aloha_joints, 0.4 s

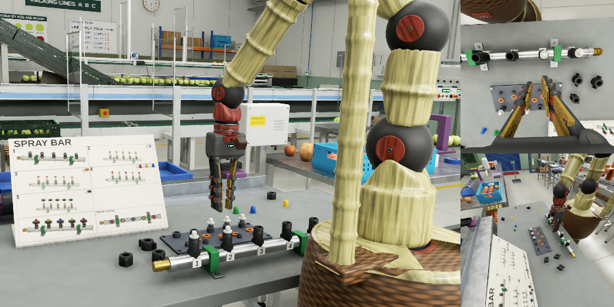R joints -25 -3 36 111 1 36 25, 413 184 997, 0 1 -100, 1 100 1, 22. Torso joints 265. Base. Camera -601 763 1337, 85 -50 -18, -50 -87 4
[-0.441, -0.054, 0.627, 1.939, 0.015, 0.626, 0.438, 0.17, 0.265, 0.000, 0.000, 0.000]

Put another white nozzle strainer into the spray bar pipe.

[-0.307, 0.128, 0.599, 1.742, -0.002, 0.671, 0.317, 0.17, 0.265, 0.000, 0.000, 0.000]
